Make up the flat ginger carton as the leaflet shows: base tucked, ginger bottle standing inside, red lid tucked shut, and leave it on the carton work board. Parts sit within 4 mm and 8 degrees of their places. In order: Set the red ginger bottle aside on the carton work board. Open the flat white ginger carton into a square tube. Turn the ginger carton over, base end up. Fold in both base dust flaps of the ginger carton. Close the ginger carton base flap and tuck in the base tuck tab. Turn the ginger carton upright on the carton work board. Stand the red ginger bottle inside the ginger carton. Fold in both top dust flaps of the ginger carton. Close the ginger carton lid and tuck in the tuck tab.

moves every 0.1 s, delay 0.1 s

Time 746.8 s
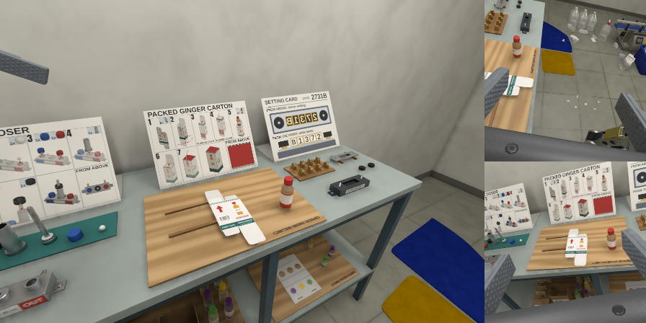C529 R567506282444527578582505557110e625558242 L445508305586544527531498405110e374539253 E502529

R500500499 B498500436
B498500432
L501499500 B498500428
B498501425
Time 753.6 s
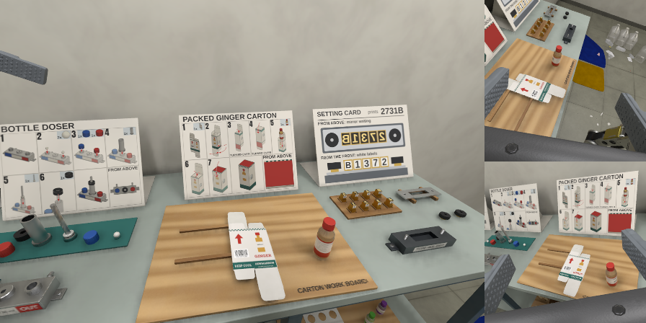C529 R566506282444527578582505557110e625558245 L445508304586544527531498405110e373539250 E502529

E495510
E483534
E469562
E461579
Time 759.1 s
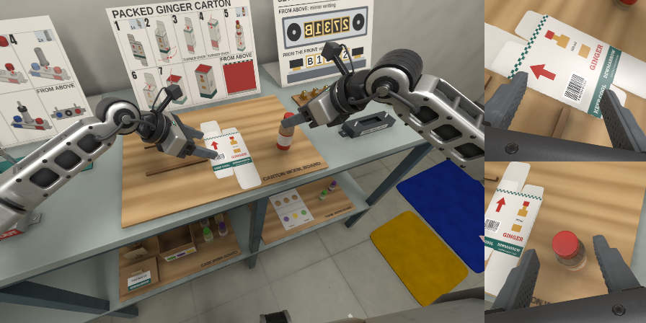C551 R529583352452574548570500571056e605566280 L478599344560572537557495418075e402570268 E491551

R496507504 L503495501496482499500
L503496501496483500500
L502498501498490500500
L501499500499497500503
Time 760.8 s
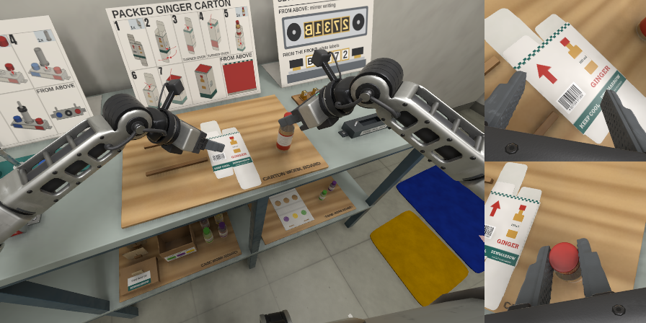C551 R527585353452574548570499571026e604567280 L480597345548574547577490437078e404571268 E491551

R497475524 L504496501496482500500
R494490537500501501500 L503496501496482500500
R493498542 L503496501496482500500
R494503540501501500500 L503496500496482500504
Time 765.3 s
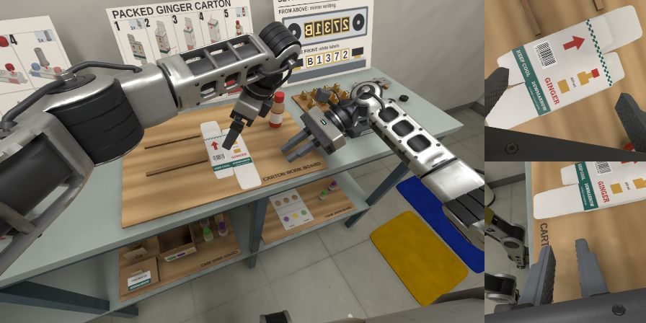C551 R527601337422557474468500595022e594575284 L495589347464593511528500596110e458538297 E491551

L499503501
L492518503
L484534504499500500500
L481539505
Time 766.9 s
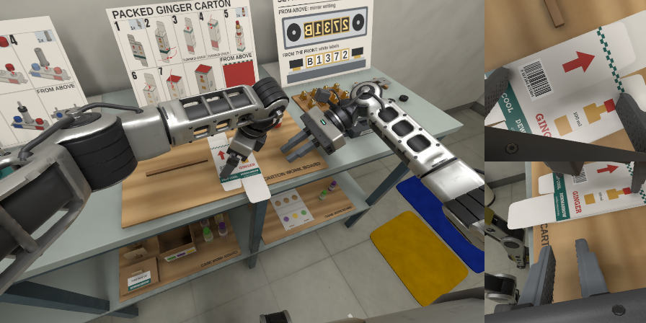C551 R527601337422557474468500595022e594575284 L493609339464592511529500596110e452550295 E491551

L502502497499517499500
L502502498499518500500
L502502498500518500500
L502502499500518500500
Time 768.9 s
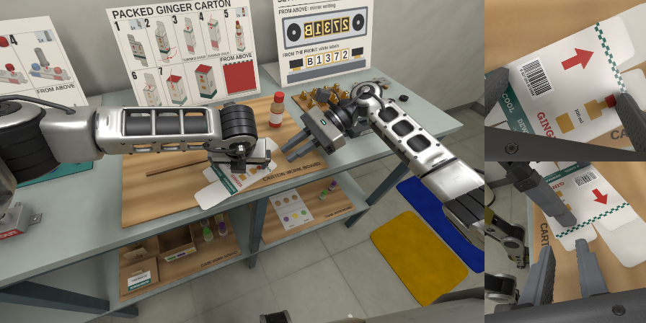C551 R527601337422557474468500595022e594575284 L499609335502593537600500494110e429545295 E491551

L503501498500518500500
L502501498500517500500
L501501498500511500500
hold
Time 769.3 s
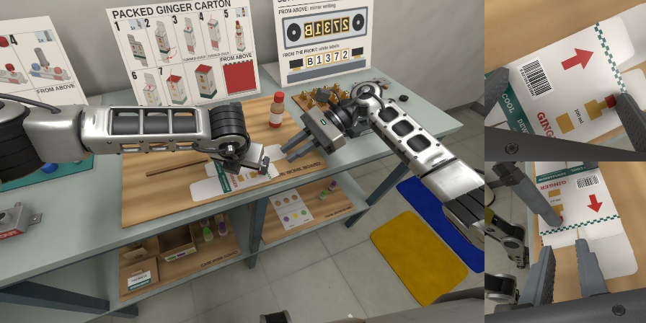C551 R527601337422557474468500595022e594575284 L500609334512593535595500468110e425544294 E491551

hold
R496505498500501500500 L503501490
R491510495500503500500 L507501480
R490512494500503500500 L508502476
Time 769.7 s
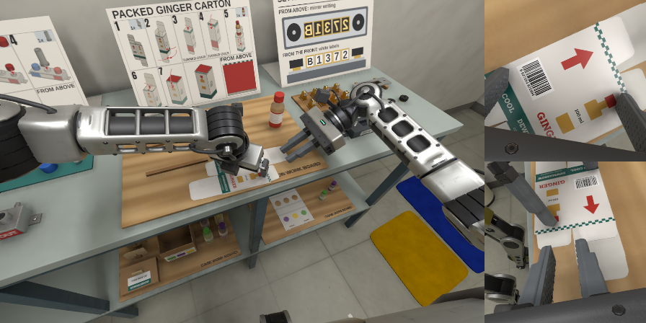C551 R527602337422557474468500595022e594575283 L501609332513593535594500465110e425544294 E491551

R491512495500502500500 L507499478500500501500
R495512497 L504489487503501506500
R499510499500501500500 L501479495507502511488
R500506500 L503483493509502513500
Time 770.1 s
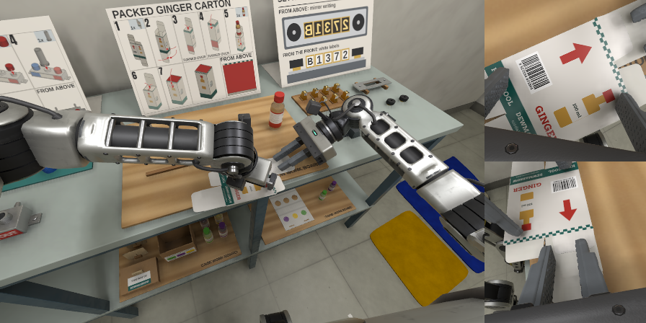C551 R523608334421557477471500596022e594578280 L503605323508592539593507464110e429542295 E491551

L505494488510503513474
R501504500499500499500 L506501485510503513500
L507503483510503514460
L508504482510502514500
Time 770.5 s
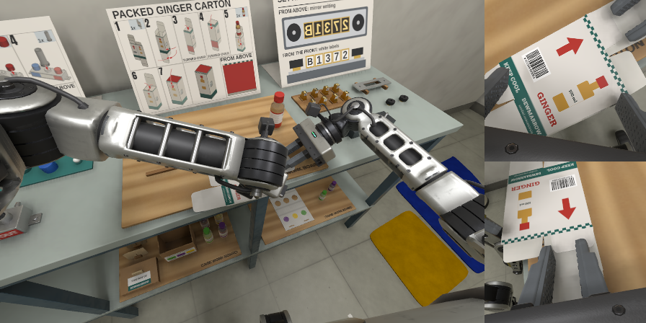C551 R523608335421557477472500596022e593578280 L505603319494586550589528463099e438540297 E491551

L508504483509505515500
L505502490502518520500
L501500497495530526500
L500500500492536529500
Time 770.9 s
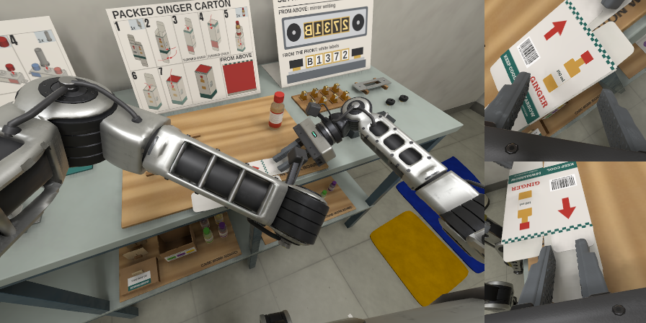C551 R523608335421557477472500596022e593578281 L508604312482577562572553456070e452539298 E491551

L500500500491534527500
L500500500494521517500
hold
hold
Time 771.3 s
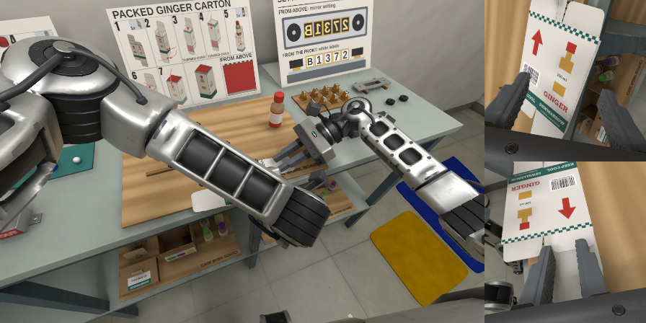C551 R523608335421557477472500596022e593578281 L508604312481576562522565427070e456530298 E491551

hold
L499504506
L497508511500501500500
L496510512
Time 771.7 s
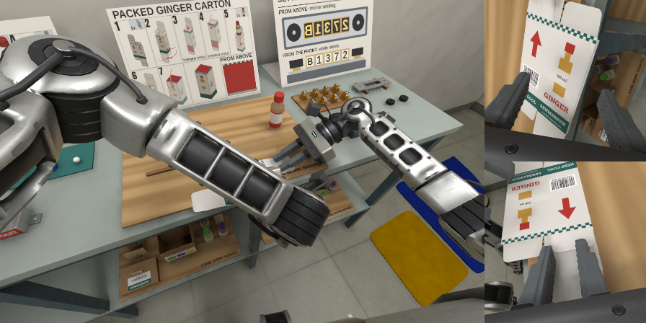C551 R523608335421557477472500596022e593578281 L508605313481576562522564427070e456530298 E491551

L497508512500501499500
L497502510
L497496508
L499493505
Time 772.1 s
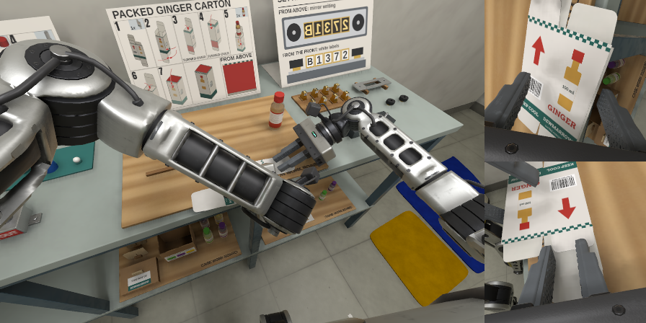C551 R523608335421557477472500596022e593578281 L506607318483577562521564426070e453531298 E491551

L500491504
L500490504498500500500
L499491505495500499500
L498494508492500497500
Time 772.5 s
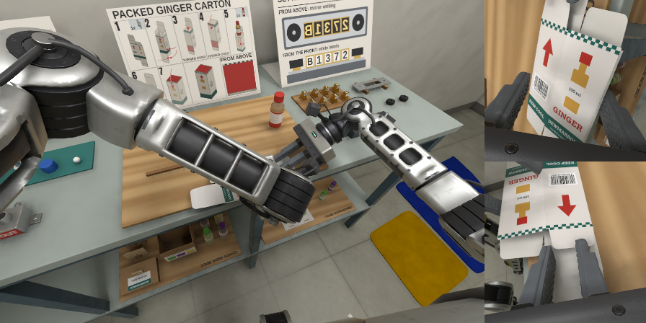C551 R523608335421557477472500596022e593578281 L506604320483577561521563425070e452529298 E491551

L497496510489500497500
L497500511485500496500
L497503513483500496500
L496506514483500495500
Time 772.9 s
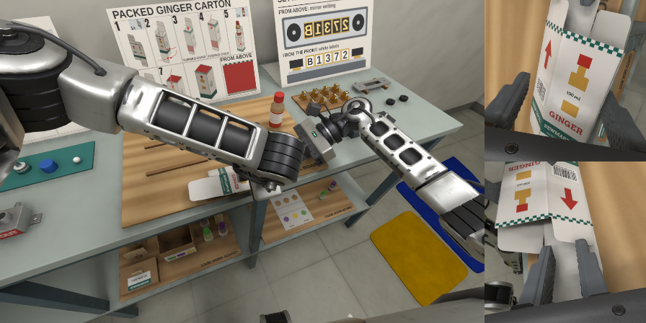C551 R523608335421557477472500596023e593578281 L505602323487588547523548416071e445527299 E491551

L496508515484500495500
L497510512483500495500
L497511511483500495500
L497511509483500495500
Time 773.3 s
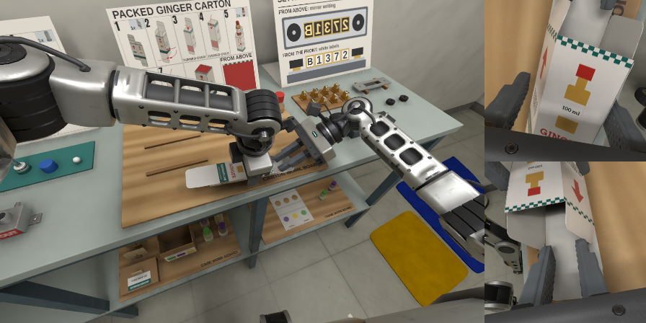C551 R523608335421557477472500596022e593578280 L503605329494597522526523406070e440531298 E491551

L498509506484500495494
R500504499 L500505500490500497500
L502502496
L502500496
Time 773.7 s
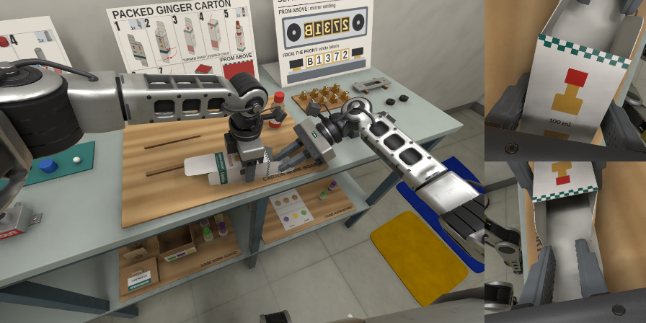C551 R523608335421557477472500596022e593578280 L502608331500600499527499404064e440537298 E491551

hold
hold
hold
L500500501500500500490
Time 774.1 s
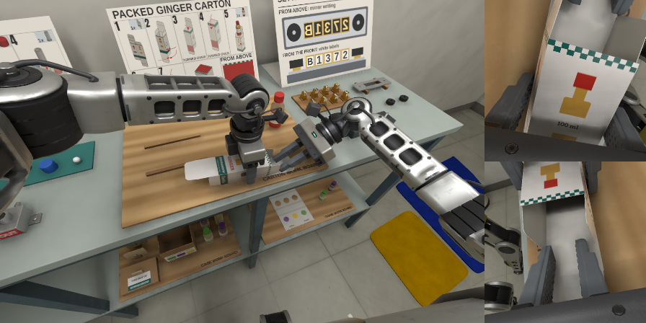C551 R523608335421557477472500596022e593578280 L503608330500600500527500404064e440537298 E491551

L500500501500500500490
L500501500500500500460
L500500500500500500490
L500500501500500500490
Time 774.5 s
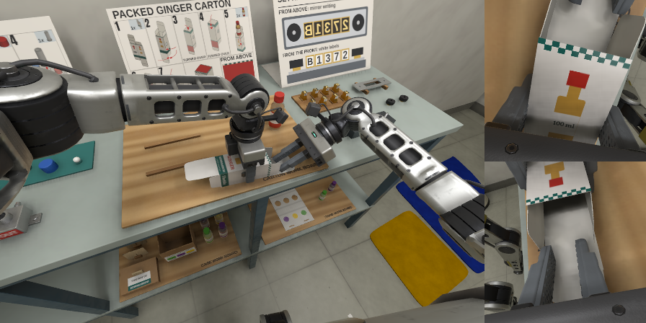C551 R523608335421557477472500596022e593578281 L503608330500600500527500404056e440537298 E491551

L500500501500500500490
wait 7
L501501501
hold
hold
R504503501
R508500502
R518492505
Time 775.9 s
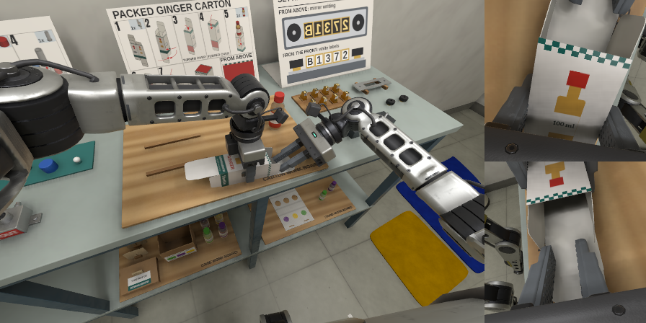C551 R524608335421557477472500596022e594578280 L503608330500600500526500404055e440537298 E491551

R527483508 L500498501500500499500
R531478509 L500486500502500493500
R529476508500500499508 L500473500504499487500
R512468505501500498500 L495471499504499484500
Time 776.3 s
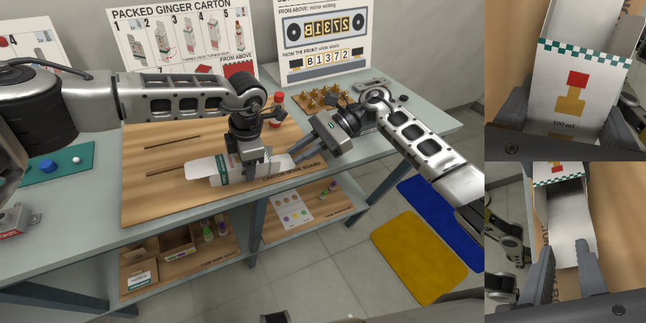C551 R534601337421557477472500596022e598574281 L503606330505600501527500404055e437536298 E491551

R494461502501499497508 L490475498504499484500
R485458501501499497500e496491513 L487477498505499484500e457496487
R484458500501499497509 L487478498505499483500e458499484
R484458500501499497500 L487479497504499483500
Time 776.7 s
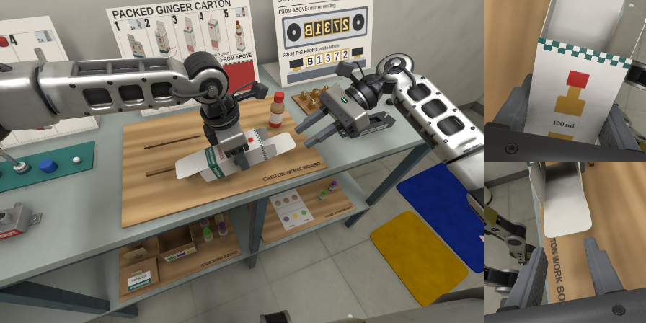C551 R534585339424561477471500596039e599568285 L499594330529595509528501404055e419533294 E491551

R483459499501500496510 L487479497504499484500
R481460497501500496500 L486478497505500484500
R480460496501499497511 L486477497505500484500
R479460496501499497500 L487477497504499484500
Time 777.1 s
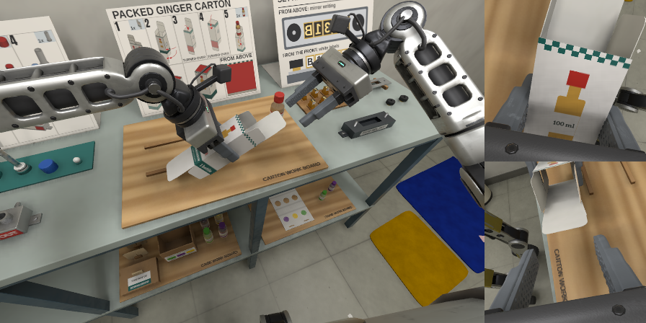C551 R526567338428566478471500596058e596562293 L493584329551584516530500405055e402535284 E491551

R478461495501499497511 L488480498502496484500
R477462494501499497500e487477520 L492488498489484486500
R479465495501500497500e492471517 L497496499473471488500
R488478497501500498500e496479510 L500500500466465489500
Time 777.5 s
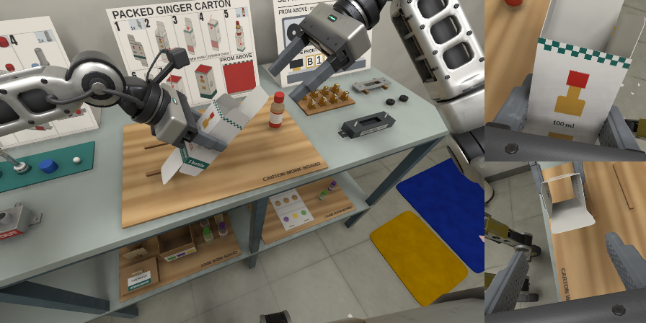C551 R517549336432570478469500595080e590553302 L488576327567571522540490409055e392538275 E491551

R497493499 L501500501466464489500
L501500500466464489500
L500500500466464489500e500494501
L500501500466464489500
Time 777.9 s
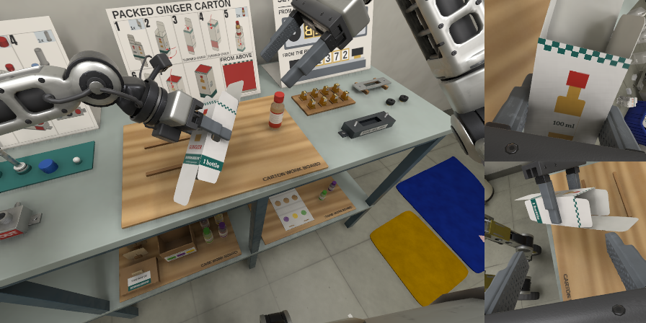C551 R513544335433571479469500595080e589548304 L489576327568570522573440468055e391536275 E491551

L500500500466464489500
L500500500465464489500
L500500500465464489500
L500500500466464489500
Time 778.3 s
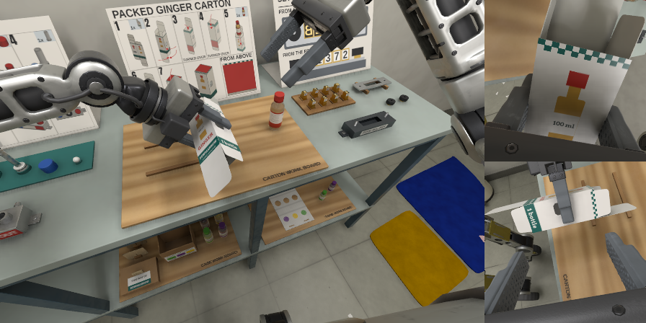C551 R514544335433571479469500595080e589548304 L488576327567571522563430534055e391536275 E491551

L500500500466464489500
L500500500466464488500e499493500
L500500500466464488500
L500500500465464489500
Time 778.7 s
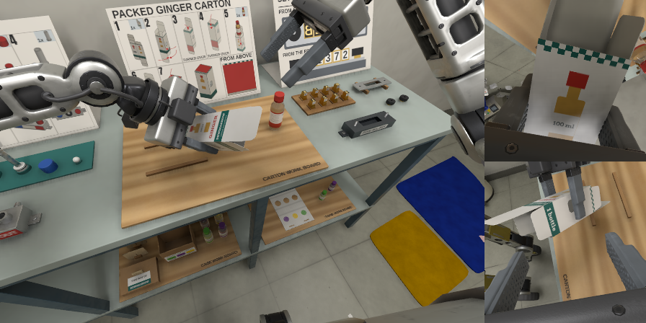C551 R514544335433571479469500595080e589548304 L488575327568570522509462592055e391533275 E491551

L500500500467467490500
L500500500480479494500
hold
L500500500499499499500
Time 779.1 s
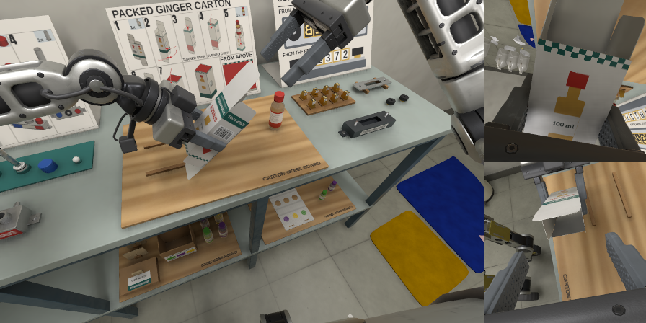C551 R514543335433571479469500595080e589548304 L488575327567571522469500595055e391532276 E491551

hold
hold
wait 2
L500500499
hold
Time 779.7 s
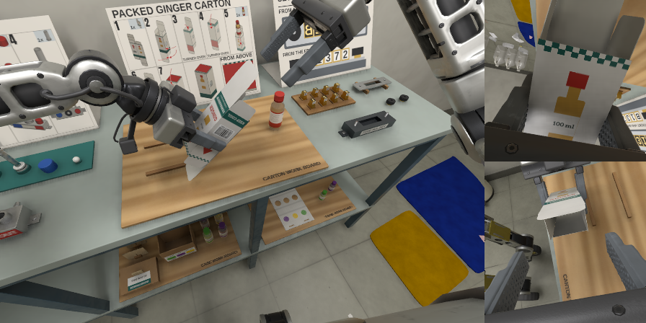C551 R514543335433571479469500595080e589548304 L488575328567571522469500595055e391532276 E491551

hold
hold
R489512497
R479523493
R476526492499500500500
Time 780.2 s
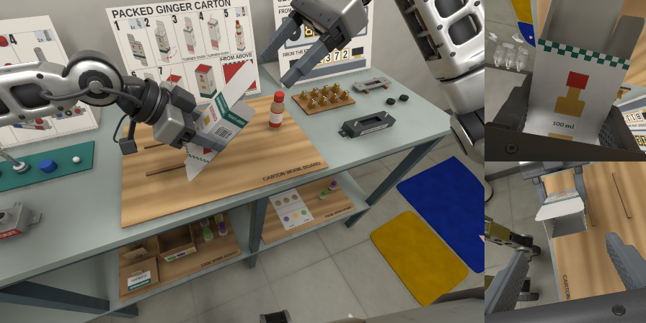C551 R510547334433571479469500595080e588551304 L488575327567571522469500595055e391532276 E491551

R479524493
R482520494
R485515496
R492508498
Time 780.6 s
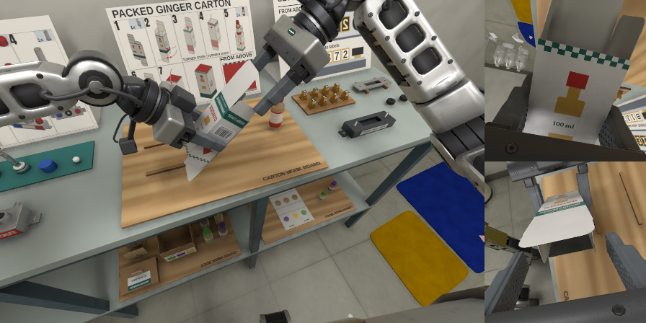C551 R502556332433571478469501595080e585555303 L488575327567571522469500595055e391532276 E491551

R498503499
hold
R500500500500500500460
R500500500500500500460
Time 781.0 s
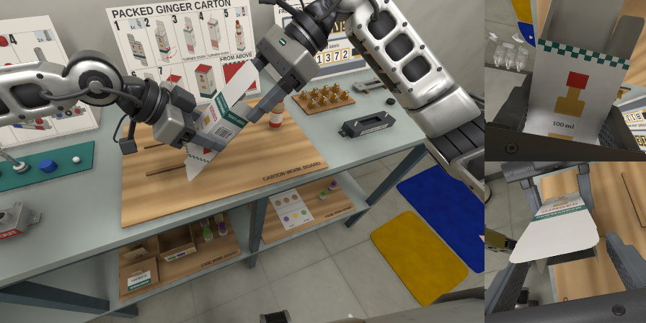C551 R500558331433571478469500595080e585556303 L488575327567571522469500595055e391532276 E491551

R500500500500500500460
R500500500500500500480
hold
hold
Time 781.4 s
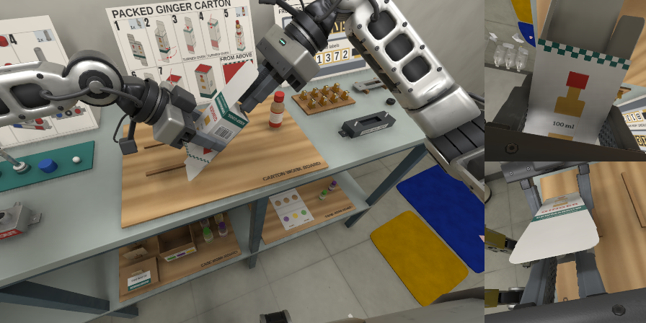C551 R500558331433571478469500595020e585556303 L488575327567571522469500595055e391532276 E491551

hold
R495505498
R490510497
R492508497
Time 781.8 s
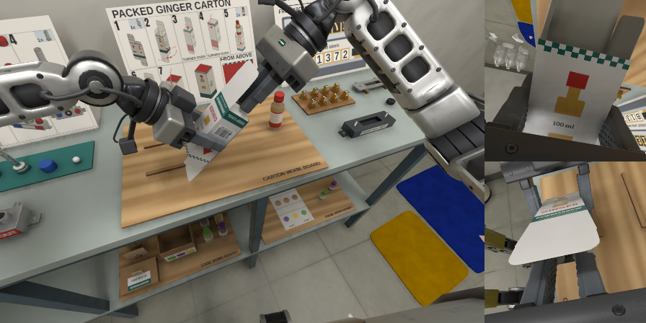C551 R499559331433571478469500595020e584557303 L488575327567571522469500595055e391532276 E491551

hold
R499501499
hold
R501499500500500500510
R510488503
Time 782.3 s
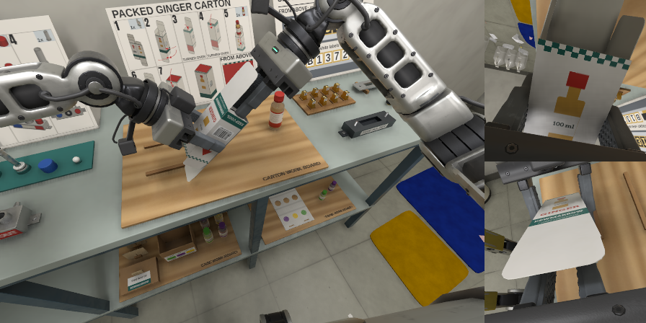C551 R498561330433571478469501595020e584558303 L488576327567571522469500595055e391532275 E491551

R521476507500500500519
R526470509
R525468509500500500507
R518466507
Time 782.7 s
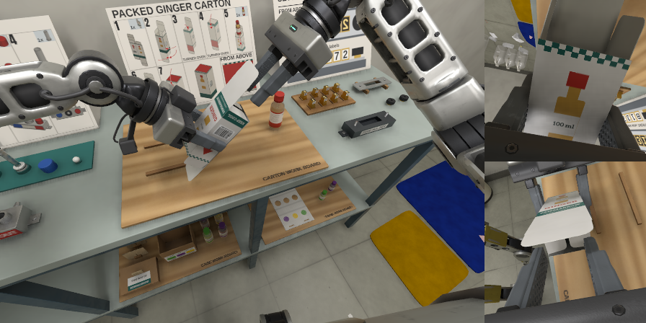C551 R506550333433571478469501595046e587551304 L488575327567571522469500595055e391532276 E491551

R510466504498503500500
R504478501486516496500
R501493500472529491500
R500500500466535489500
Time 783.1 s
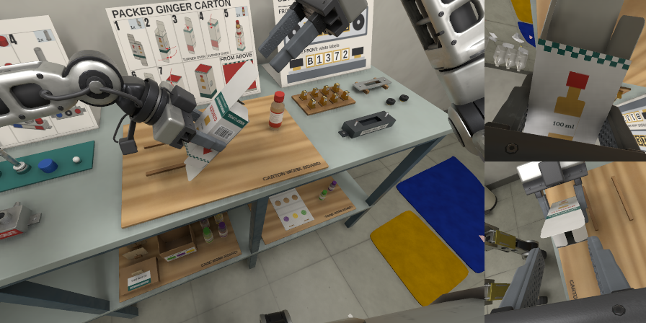C551 R511539335432571479486516598046e588544306 L488575327567571522469500595055e391532276 E491551

R500500500466536489500
R500500500466536489500
R500500500465536489500
R500500500465536489500
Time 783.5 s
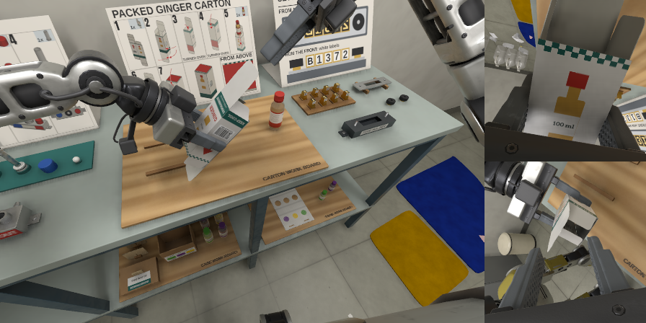C551 R511539335433571479541560569046e590542305 L488575327567571522469500595055e391532276 E491551

R497498499468533490500
R485485495480521493500
R472475491
R470481490
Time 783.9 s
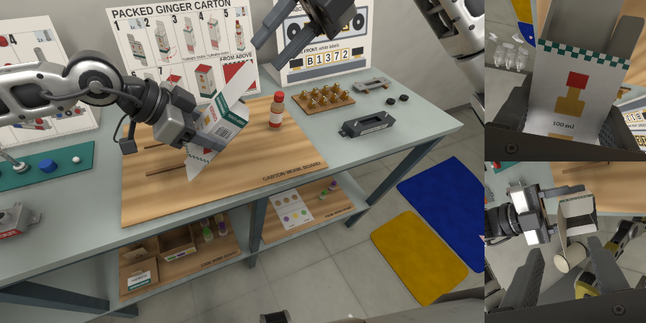C551 R506535333433571478567571521046e586537308 L488575327567571522469500595055e391532276 E491551

R475495492
R481508494 L500500500
R487516496
R498519499
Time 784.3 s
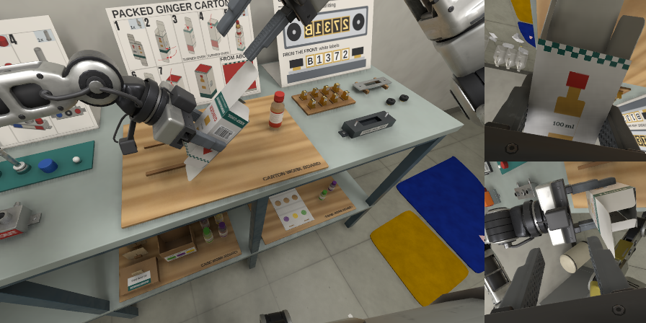C551 R496533330433571478568571521046e582536310 L488575327567571522469500595055e391532276 E491551

R509519503
R515518505
R516516505
R512515504
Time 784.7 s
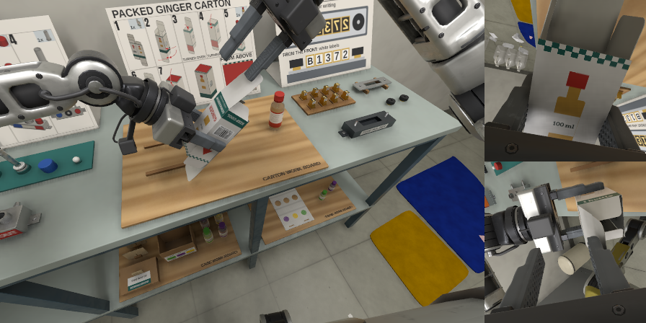C551 R499541331433571478567571521045e586541308 L488575327567571522469500595055e391532275 E491551

R508514503500500500491
R500514502500500500500
R495515501
R491515499
